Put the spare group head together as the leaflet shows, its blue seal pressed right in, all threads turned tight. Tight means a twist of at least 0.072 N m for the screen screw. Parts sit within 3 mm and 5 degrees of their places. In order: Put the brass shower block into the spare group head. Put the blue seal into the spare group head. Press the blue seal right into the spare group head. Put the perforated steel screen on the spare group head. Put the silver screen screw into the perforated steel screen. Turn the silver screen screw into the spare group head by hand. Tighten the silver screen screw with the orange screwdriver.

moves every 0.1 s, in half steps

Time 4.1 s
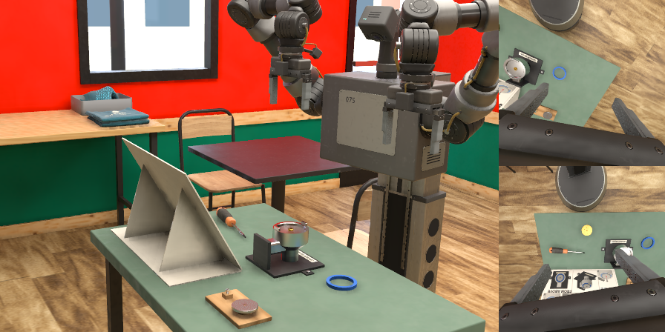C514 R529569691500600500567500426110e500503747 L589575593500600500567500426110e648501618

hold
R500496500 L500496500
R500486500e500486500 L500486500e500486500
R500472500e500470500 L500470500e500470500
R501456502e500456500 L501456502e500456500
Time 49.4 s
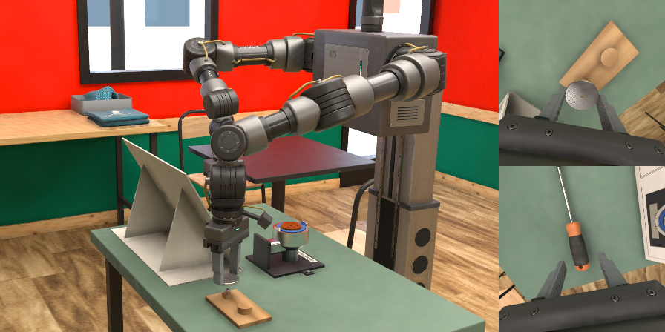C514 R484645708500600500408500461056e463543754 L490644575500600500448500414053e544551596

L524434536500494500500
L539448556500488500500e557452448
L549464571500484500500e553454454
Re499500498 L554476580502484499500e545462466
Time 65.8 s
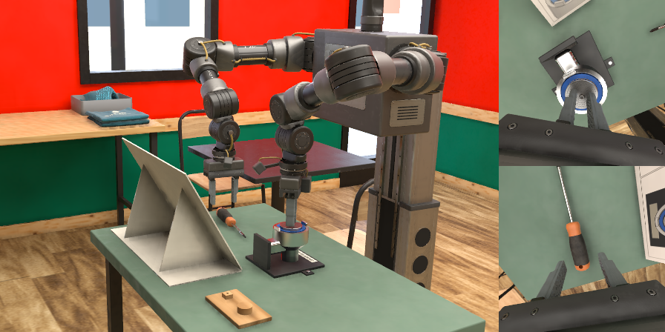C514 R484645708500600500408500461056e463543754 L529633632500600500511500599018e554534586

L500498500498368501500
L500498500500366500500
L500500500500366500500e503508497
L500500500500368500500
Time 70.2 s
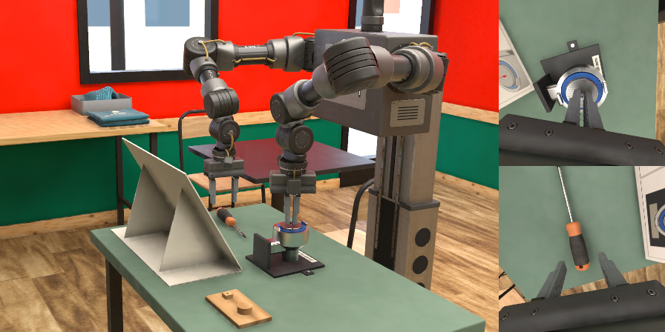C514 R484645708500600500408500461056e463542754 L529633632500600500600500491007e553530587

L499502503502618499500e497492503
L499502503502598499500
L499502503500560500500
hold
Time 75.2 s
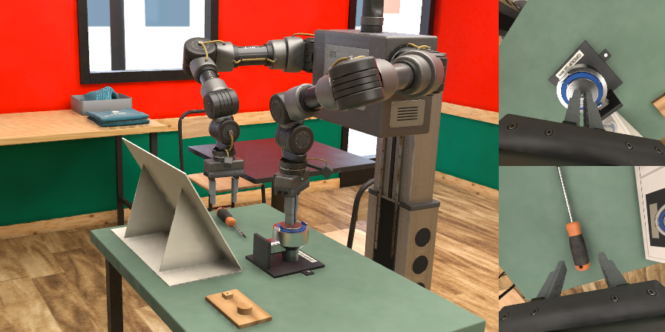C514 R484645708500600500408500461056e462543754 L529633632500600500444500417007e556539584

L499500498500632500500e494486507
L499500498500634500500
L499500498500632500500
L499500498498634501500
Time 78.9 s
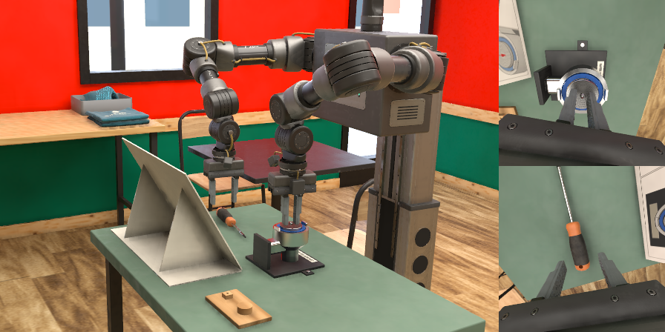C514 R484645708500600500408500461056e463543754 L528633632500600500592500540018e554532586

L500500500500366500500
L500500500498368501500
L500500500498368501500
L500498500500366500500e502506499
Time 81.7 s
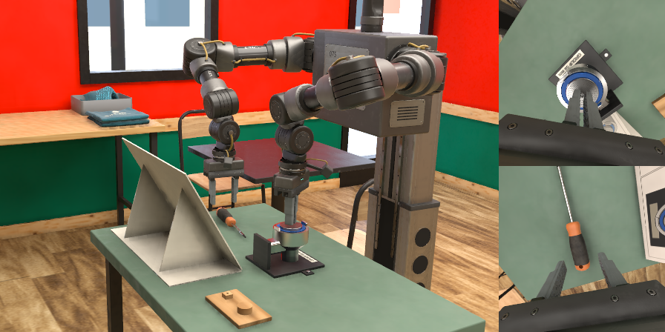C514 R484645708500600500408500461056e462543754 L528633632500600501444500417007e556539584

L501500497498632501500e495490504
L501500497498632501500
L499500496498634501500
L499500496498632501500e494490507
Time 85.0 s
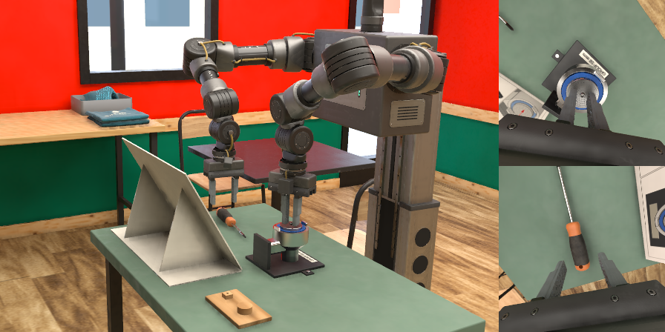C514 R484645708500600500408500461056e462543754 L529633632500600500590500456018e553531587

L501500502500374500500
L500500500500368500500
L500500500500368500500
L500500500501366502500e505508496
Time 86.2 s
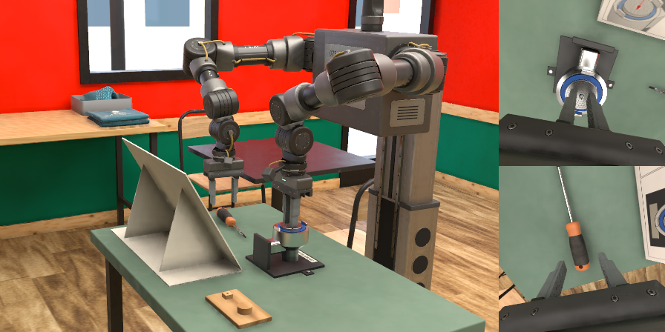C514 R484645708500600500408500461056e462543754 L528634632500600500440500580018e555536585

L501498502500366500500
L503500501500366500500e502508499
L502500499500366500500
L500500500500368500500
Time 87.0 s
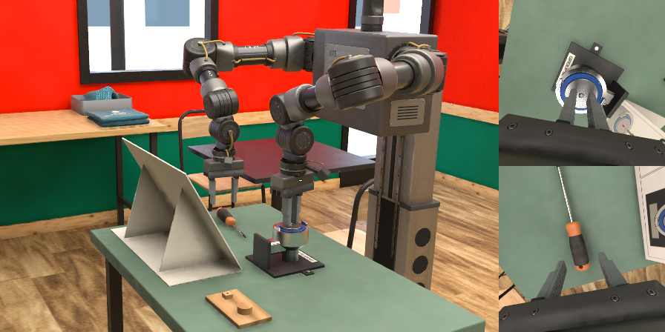C514 R484645708500600500408500461056e462543754 L529634632500600500436499423018e556539584

L500500500502374499500e503506497
L500500500500386500500
L501500502500414500482
L501500502500454500500
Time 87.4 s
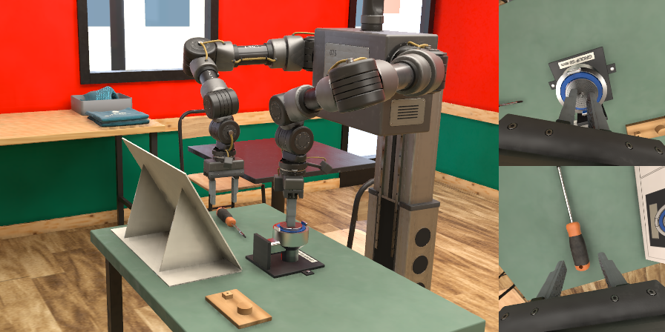C514 R484645708500600500408500461056e463543754 L529634632500600500506500400018e556540584

L500498500500484500500
hold
hold
hold
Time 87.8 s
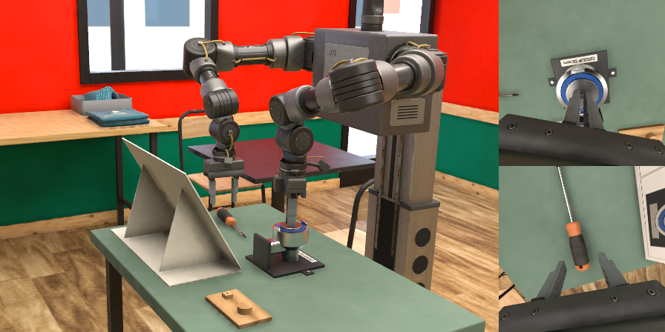C514 R484645708500600500408500461056e463543754 L529634632500600500513500401008e556541584

L500498500500518500500
L500498500500552500500
L500498500500588500500e497490499
L500498500500614500500
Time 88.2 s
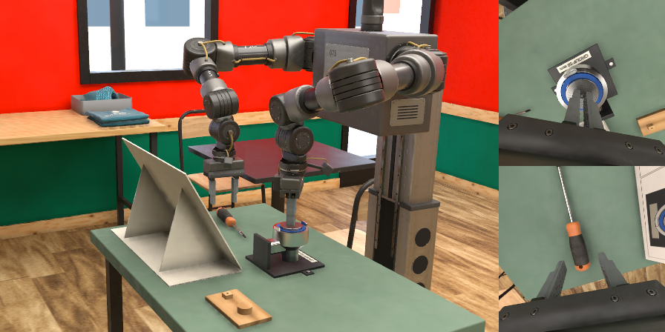C514 R484645708500600500408500461056e463543754 L529634632500600500473500404008e556540584

L500498500500626500500
L499498498500632500500e498488501
L499498498500634500500
L499498498498632501500
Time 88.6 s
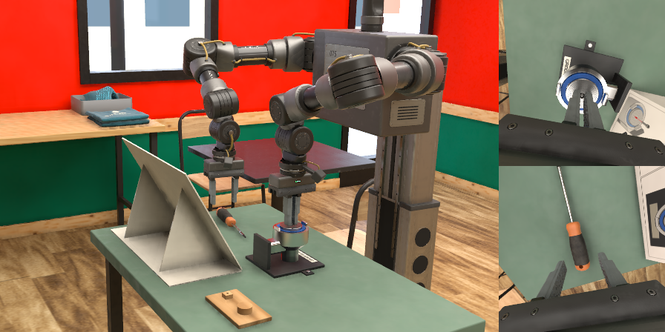C514 R484645708500600500408500461056e462543754 L529634632500600501408501460008e556538585

L499498498498632501500e496488501
L499498498500632500500
L499500498500634500500
L497500499501632502500e497486503
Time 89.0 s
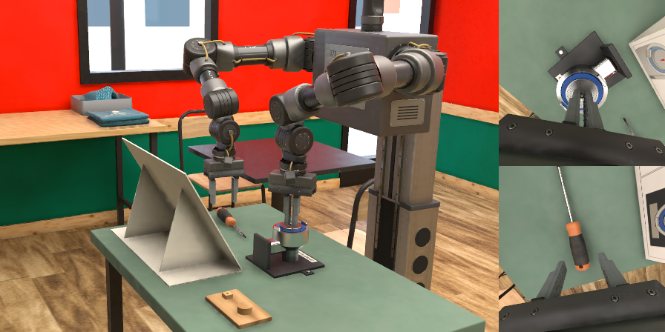C514 R484645708500600500408500461056e462543755 L529634632501600500412500547008e555537585

L497500499501632502500
L497500499501632502500
L497500499499632503500
L497500499499632503500
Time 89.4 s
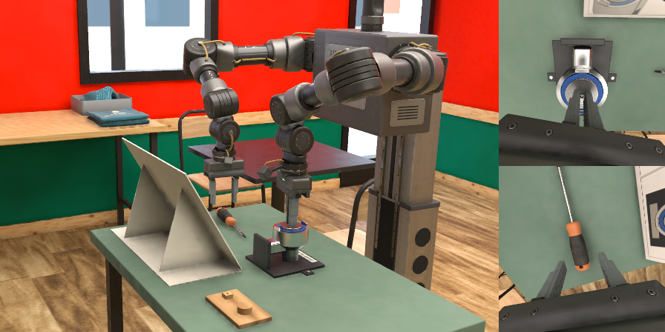C514 R484645708500600500408500461056e463543754 L529634632500600500481500598008e555535585

L497500499500634500500e495486504
L497500499500632500500
L497500499500634500500
L496500500501634502500
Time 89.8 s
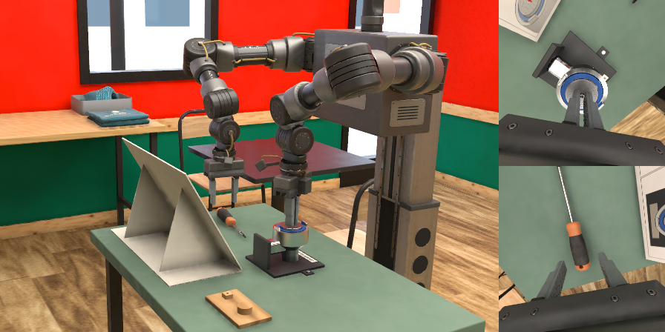C514 R484645708500600500408500461056e462543754 L529634632500600500565500576008e554533586

L498500501501632502500e496488506
L498500501500632500500
L498500501500632500500
L498500501500632500500
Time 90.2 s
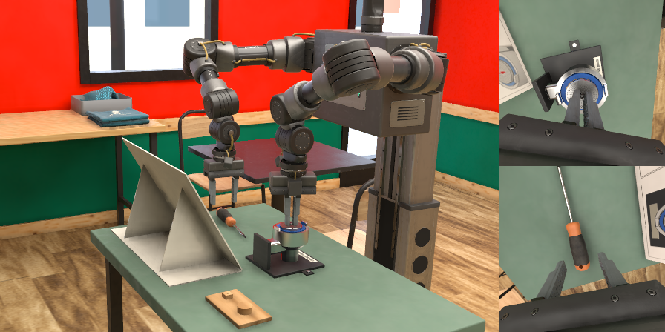C514 R484645708500600500408500461056e462543755 L529634632500600500600500497008e553531587

L498500501500628500500e498490501
L498500501500614500500
L498500501500588500500
L498500501500546500500
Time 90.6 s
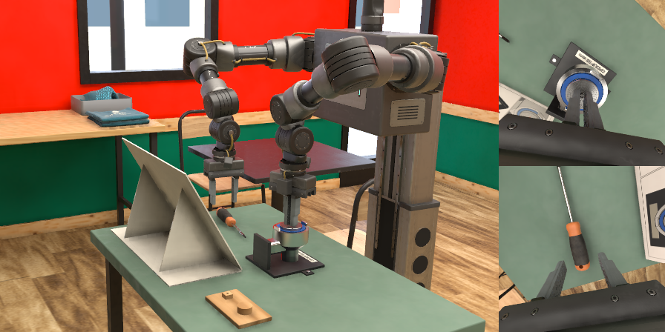C514 R484645708500600500408500461056e462543754 L529634632500600500574500433008e553530587

L498500501500516500500
hold
hold
L500500500500498500515
L500500500500498500510
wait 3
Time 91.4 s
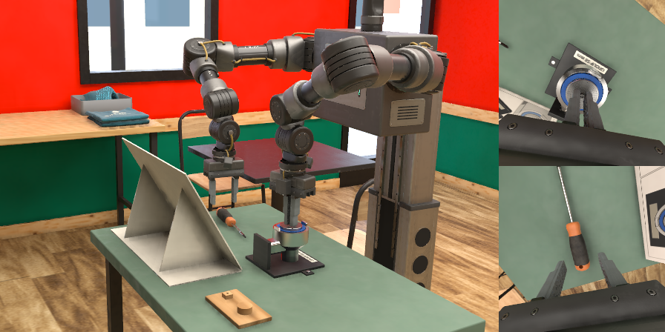C514 R484645708500600500408500461056e462543754 L529634632500600500573500431008e553530588

hold
hold
hold
L500500500500496500500
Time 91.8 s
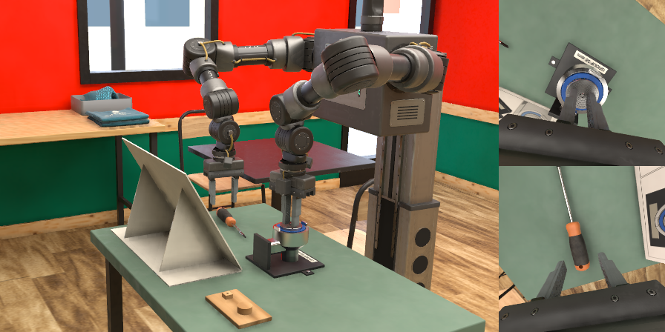C514 R484645708500600500408500461056e462543755 L529634632500600500573500431018e553530588

L500500500500466500500
L500498500500428500500e503500497
L500498500500394500500
L501498502500376500500
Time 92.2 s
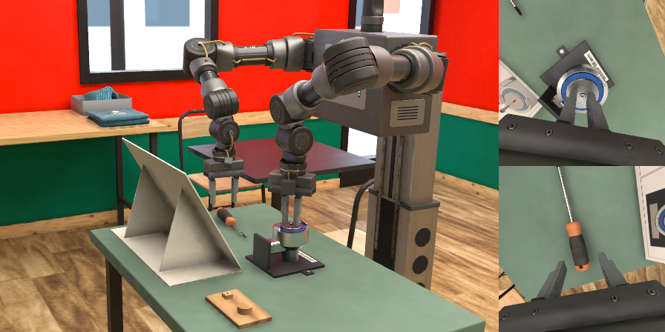C514 R484645708500600500408500461056e462543755 L528634632500600500597500476018e553531587

L501500502500370500500e503510497
L500500500500368500500
L500500500500368500500e503504497
L500500500500368500500
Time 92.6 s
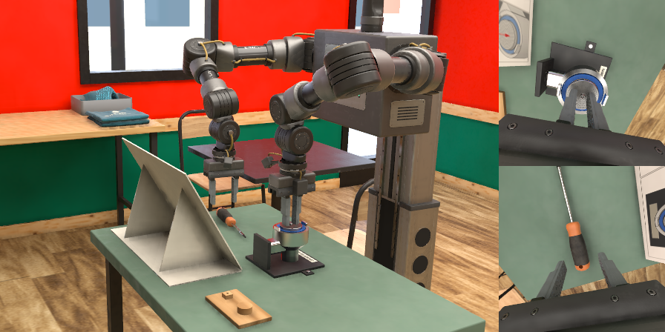C514 R484645708500600500408500461056e462543755 L529634632500600500579500561018e554533586

L500500500498366501500
L500500500498368501500
L500500500500366500500e503504497
L500500500500368500500
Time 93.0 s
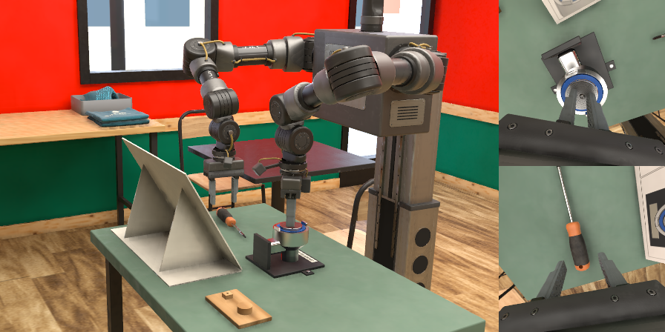C514 R484645708500600500408500461056e462543755 L528634632500600500502500600018e554534586

L500498500500366500500
L501498502500368500500
L500500500500368500500e502508499
L500500500500368500500
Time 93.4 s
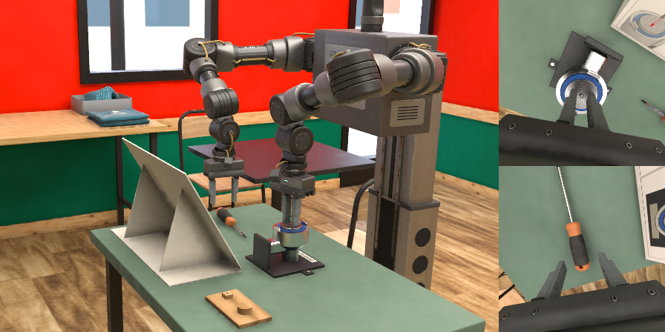C514 R484645708500600500408500461056e462543755 L528634632500600500423500564018e555536585

L500500500500366500500
L501500502500366500500
Re499500498 L502500499500366500500e500506500
L502500499500368500500
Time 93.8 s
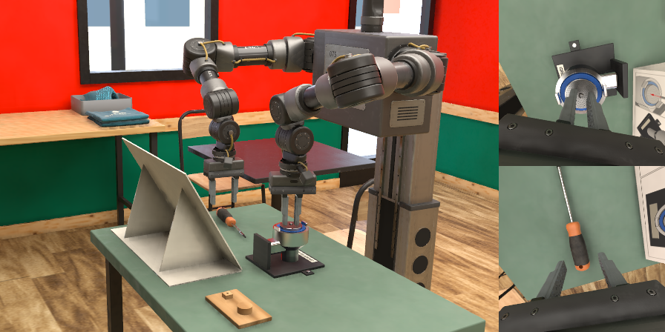C514 R484645708500600500408500461056e462543755 L529634632500600500402500479018e556538585

L500498500500368500500
L501500502500368500500
L500500500500366500500e501506497
L500500500500368500500
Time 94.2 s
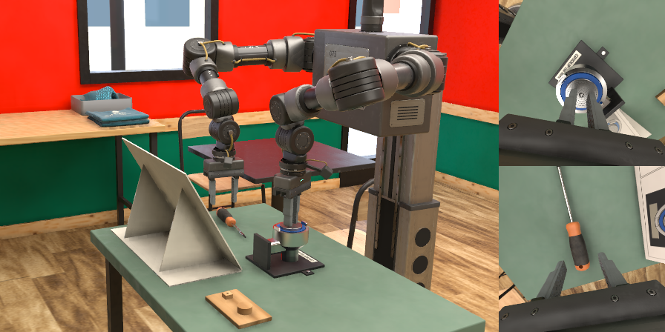C514 R484645708500600500408500461056e462543755 L528633632499600500455500411018e556540584

L500500500500378500500
L500500500500392500482e499504498
L500498500500430500500
L500498500500468500500
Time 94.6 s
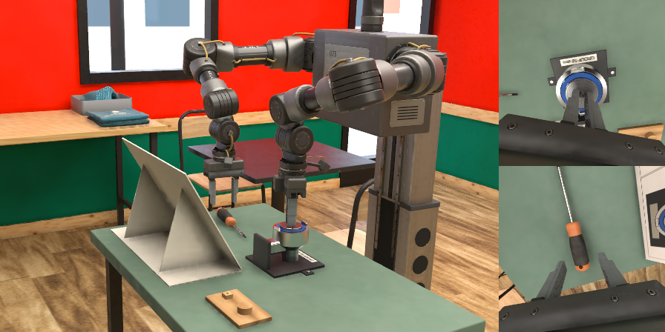C514 R484645708500600500408500461056e463543754 L528633632500600500515500401008e556540584

hold
L500500500500504500500
L500500500500536500500
L500500500500572500500
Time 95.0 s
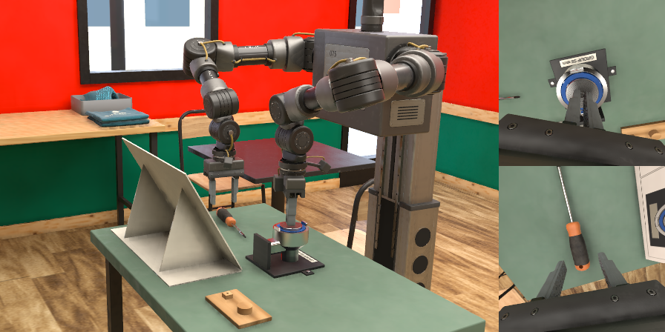C514 R484645708500600500408500461056e462543755 L528633632500600500502500400007e556540584

L500500500500604500500
L502500499500622500500e497488503
L502500499500630500500
L501500497500634500500
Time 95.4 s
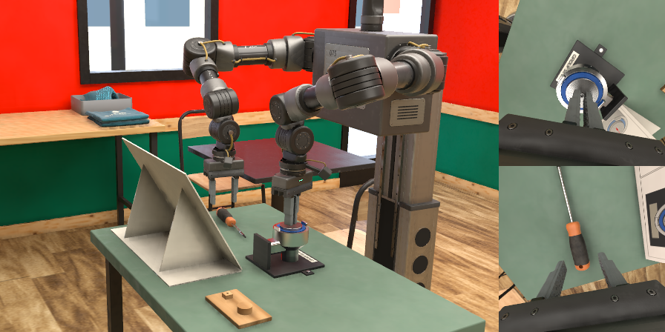C514 R484645708500600500408500461056e463543754 L529633632500600500429500430007e556539584

L501500497499632498500
L499500498498634501500e496488501
L499500496498634501500
L499500496498634501500
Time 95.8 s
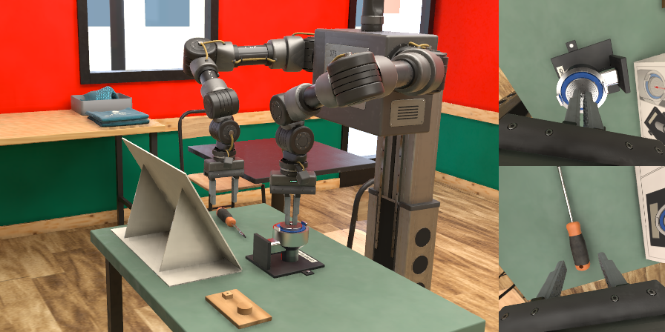C514 R484645708500600500408500461056e463543754 L529634632500600501401500513007e555537585

L499500496498634501500
L497500497500632500500e495486504
L497500497500632500500
L497500497498634501500
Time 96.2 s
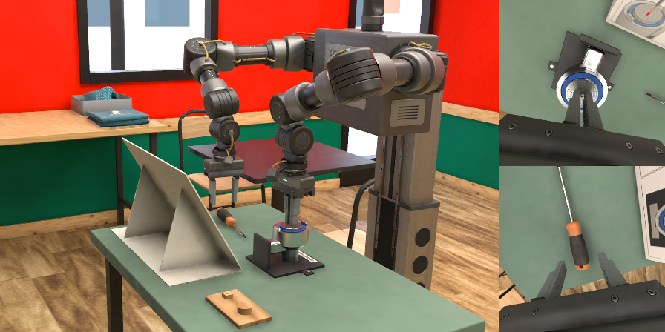C514 R484645708500600500408500461056e463543754 L529634632501600501448500586007e555535585

L497498497499632503500
L495498498501632502500e496488506
L496498500501632502500
L496498500501632502500
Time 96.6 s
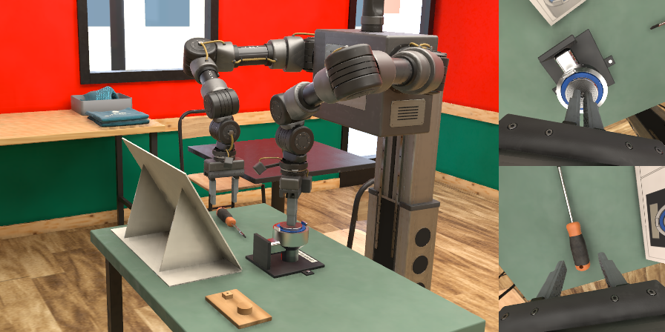C514 R484645708500600500408500461056e462543754 L529634632500600500534500594007e554534586

L496498500501632502500
L496498500501634502500e496488506
L496498501501634502500
L496498501500632500500
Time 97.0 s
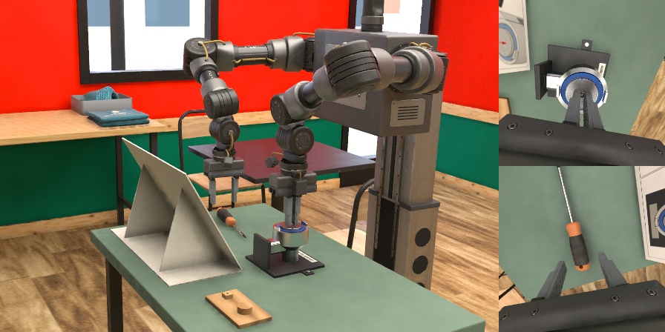C514 R484645708500600500408500461056e462543754 L529634632500600500595500532007e554532586

L496498501500634500500
L498498501500632500500e497488503
L498498501501622502500
L498498501500608500500
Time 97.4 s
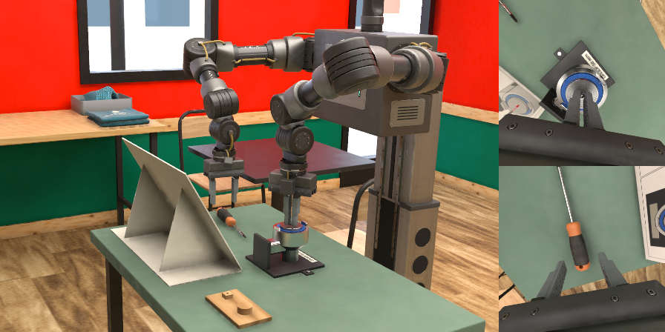C514 R484645708500600500408500461056e462543755 L529634632500600500586500450008e553531587

L498498501500572500500
hold
hold
hold
R503506501
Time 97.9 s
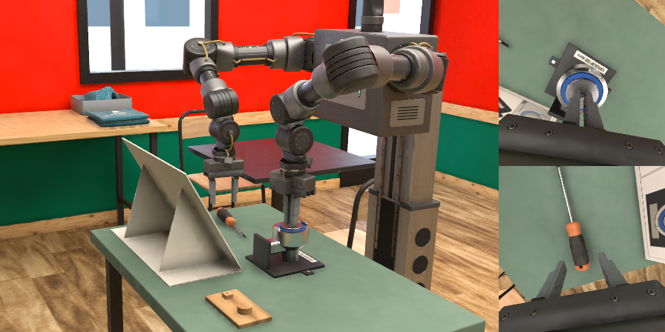C514 R484645708500600500408500461056e462543755 L529634632500600500573500432008e553530587

R504516500
R507530502
R507542502500502500500
R505548502
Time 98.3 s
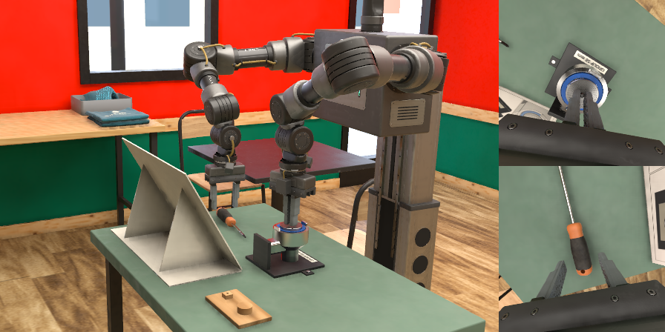C514 R485650708500600500408500461056e463547754 L529634632500600500573500432008e553530587

R503546501
R498536501
R499524503
R500512500
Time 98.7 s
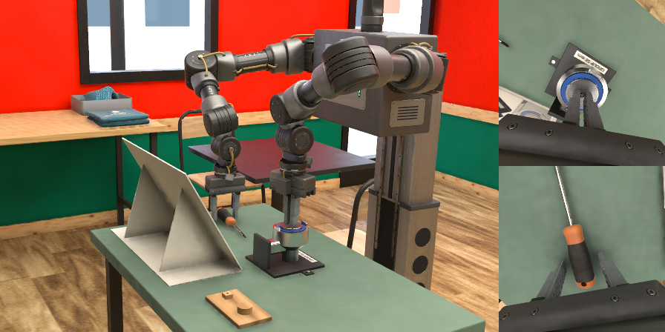C514 R485657708500600500408500462056e464553753 L529634632500600500573500432008e553530587

R500504500500500500460 L500498500500502500515
R500500500500500500460 L500498500500502500509
R501500502500500500460
R500500500500500500460
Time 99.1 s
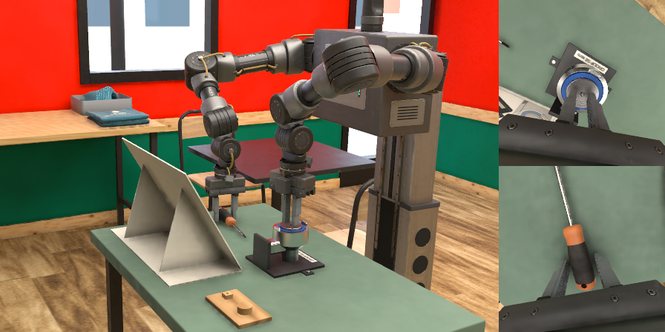C514 R485658708500600500408500462037e464553753 L528633632500600500573500431017e553530587

R500500500500500500463
hold
R500498500e500494496
R500488500e499484496 L500490500
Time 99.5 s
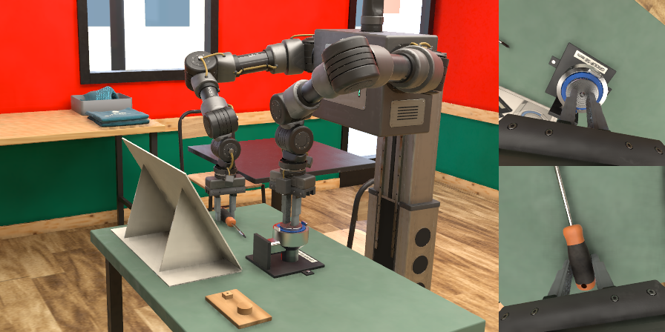C514 R485658708500600500408500462033e464553753 L529633632500600500573500431017e553530587

R500474500500502500500 L500478500
R503448497503518501500 L501460491e512462498
R506424493507538502500 L504448481500494500540
R513408484513560501500 L506450466500468500540
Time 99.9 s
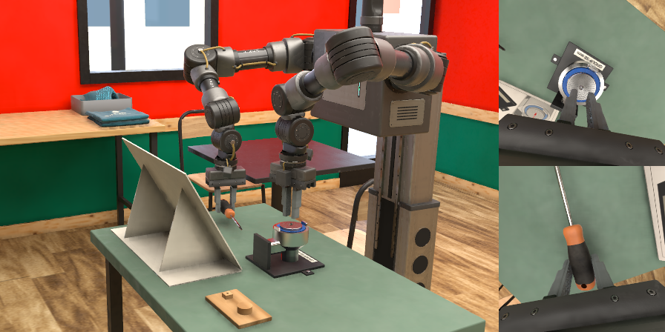C514 R485649707499600502404500473033e463546752 L528627630500600500574500432017e555524587

R520404473520576501500e515434445 L507462452500438500540
R528412461525584499500e528426423 L507478441500418500540
R533420453528588495500e537426417 L505488436500412500540
R536432450529586491500e538444425 L507494435500412500540
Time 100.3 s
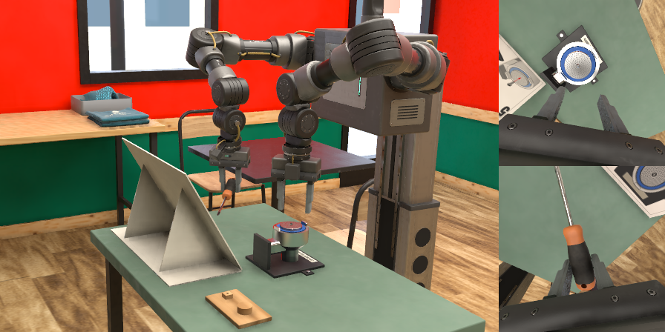C514 R490632701505599516404500526033e468533739 L530621620500600500597500475064e565521581

R540438448528586485500e538456436 L508494437500414500536
R542442447526586479500e528472455 L507492440500414500500
R542444447525584475500e522480468 L507496440500416500500
R543444445523582470500e509498486 L506494438498414501500
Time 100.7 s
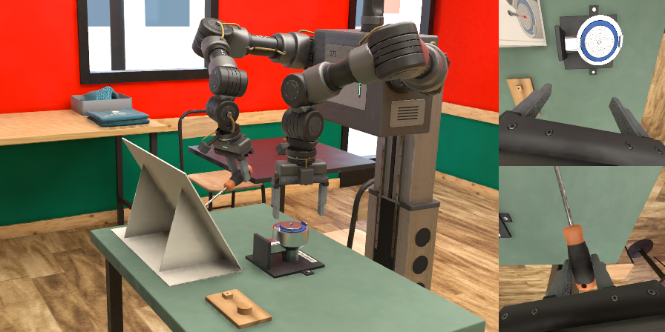C514 R498621691529593524434501575033e474527729 L531620608500600501595500532100e574522576

R543442440521582466500e494522502 L505494436500414500500
R543444438515582462500e477544528 L506494438500414500500
R542442437511582457500 L506494438500414500500
R542444432504580454500 L507494440497416499500
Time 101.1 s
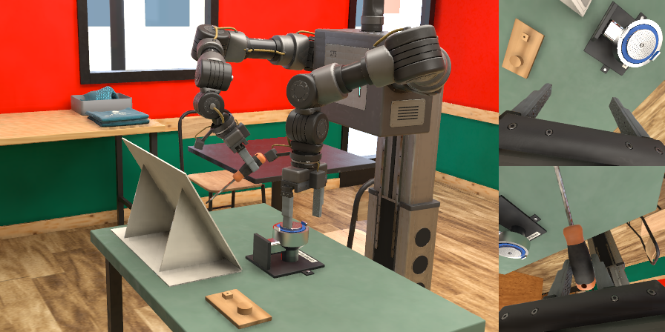C514 R507609678561579509484501599033e471533733 L533619595500600501561500579100e583523572

R543444428499578453500 L505494442499420498500
R543442421492578452500 L505496453500434500500
R542440415485574450500 L505498468500454500500
R544440404476574449500 L504498483498476501500
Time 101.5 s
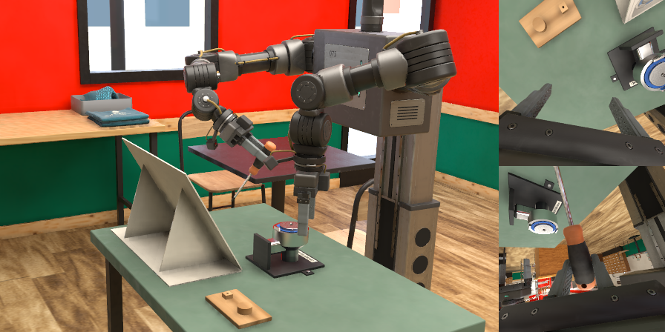C514 R515598663578556471535500594033e466554748 L534618585500600501519499598100e588525570

R546442397470572451500
R549452389465566454500
R550462386463556459500e563638497
R549478393466542468500
